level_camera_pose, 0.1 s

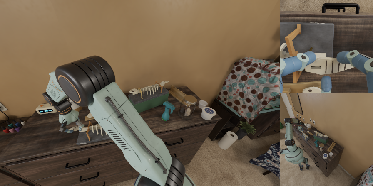R -389 546 388, 0 100 2, -96 0 29, 43, tips 0 -28 145, 23 14 146, -29 17 146. Base. Head -64 36. Camera 1580, 0 59 81, 100 0 0
R403637347500600502404500529043t500500500i500500500m500500500 B500500500 E500500

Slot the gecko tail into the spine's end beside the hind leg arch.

R403635347500600502404500529043t500498500i502501500m503498500
